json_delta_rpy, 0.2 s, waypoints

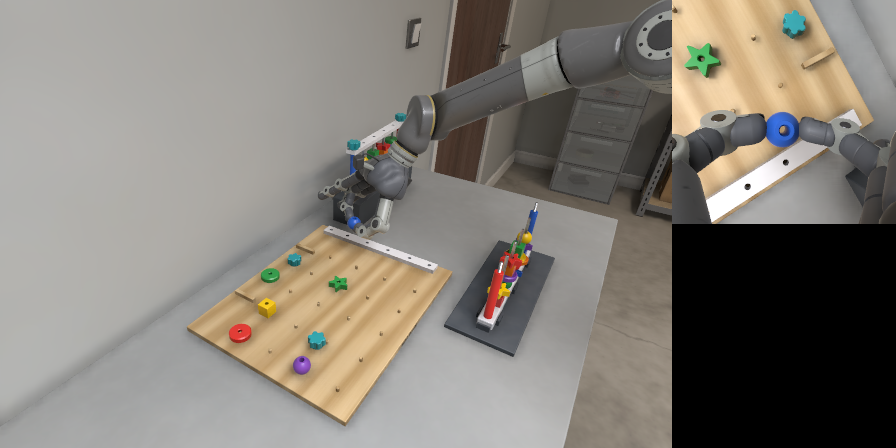R 818 -207 93, 42 34 -84, 78 -61 14, 24, tips 0 -26 157, 30 108 171, 0 22 159, -30 101 174. Base. Camera 469 536 595, 40 -76 -52, -88 -47 1

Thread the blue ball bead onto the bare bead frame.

{"arm": {"position": {"x": -46.1, "y": 3.8, "z": 20.8}, "rotation": {"roll": 0.1, "pitch": 0.5, "yaw": 1.5}, "grip": 0.06, "thumb": {"thumb_x": 0.0, "thumb_y": 5.3, "thumb_z": -2.2}, "index": {"index_x": 0.0, "index_y": 0.2, "index_z": -0.1}, "middle": {"middle_x": 0.0, "middle_y": -8.7, "middle_z": -3.4}, "ring": {"ring_x": 0.0, "ring_y": -0.4, "ring_z": 0.2}}}
